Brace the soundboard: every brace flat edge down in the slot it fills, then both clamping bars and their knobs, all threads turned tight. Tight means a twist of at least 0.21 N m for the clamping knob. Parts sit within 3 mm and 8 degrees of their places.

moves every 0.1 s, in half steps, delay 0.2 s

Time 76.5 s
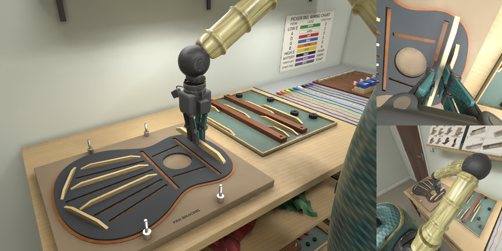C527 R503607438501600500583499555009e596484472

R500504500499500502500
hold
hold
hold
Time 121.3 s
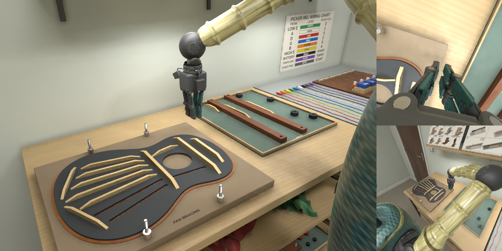C527 R505604488500600499584500555012e614494487

R532500597e535524523
R531500598e533524522
R532500597e530524520
R532500597502502501500e526524519
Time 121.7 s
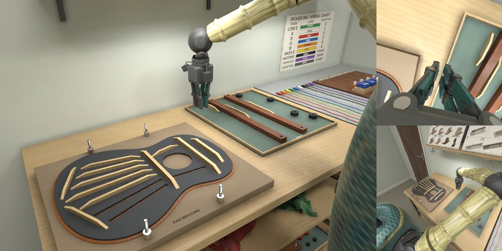C527 R512604510500600499584500555012e622500493

R531502596e523524517
R530506593e516528517
R528512588e511530517
R522518569e506526514
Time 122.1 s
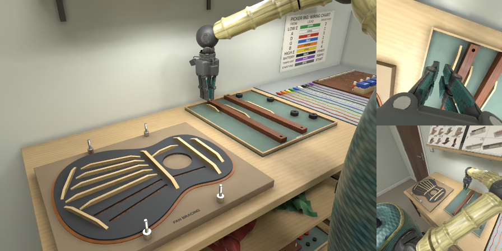C527 R519605531500600500584501554012e627506497

R515520544e501520512
R507516522
R502510508
R502506501
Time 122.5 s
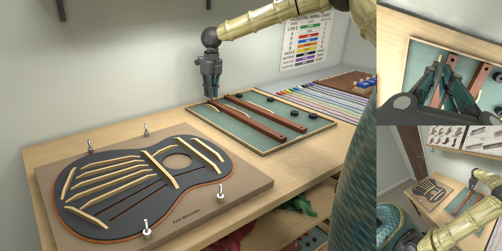C527 R523609542500600500584501554012e628510500

hold
hold
hold
hold
hold
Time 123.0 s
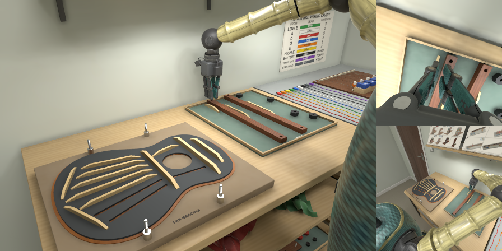C527 R523610543500600500584500554012e628511500

R499498497
R497498496
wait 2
R500500500
R498504499
R488522501
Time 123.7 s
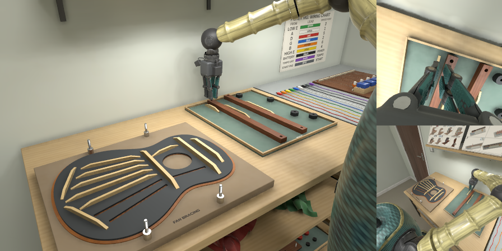C527 R523610542500600500584500554012e628511500

R478538502
R483538502
R493526501
R501516498500500500500e500512504
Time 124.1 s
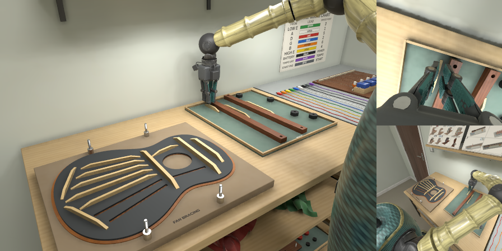C527 R520617543500600500584500554012e624513500

R501512498e502512505
hold
hold
R499498497500500500488
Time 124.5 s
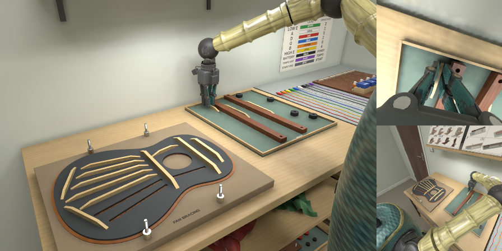C527 R520619543500600500584500554012e623516501

hold
R500500500
hold
hold
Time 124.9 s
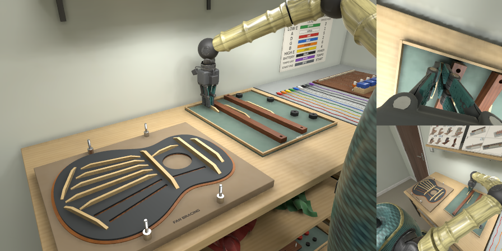C527 R520619543500600500584500554006e623515501

hold
R500478500
R499454497
R496438482500494500500
R491440461500488500500e511470488
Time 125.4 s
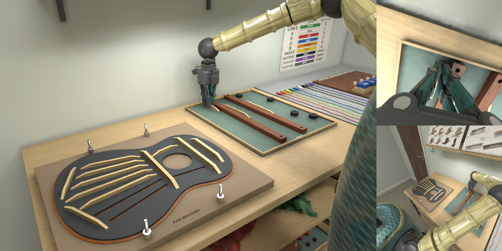C527 R520616543500600500584500554006e624513500

R486452433500480500500e511472488
R483468412500472500500e508472486
R480480401501468498500e500474487
R479490396499466497500e492480489
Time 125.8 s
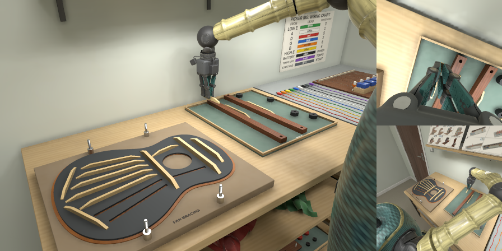C527 R518605532500600500577500564006e627506497

R479496396498466499500e490484490
R479498396497466501500e488486489
R479500396497468501500e483486489
R477500395498468499500e476488490
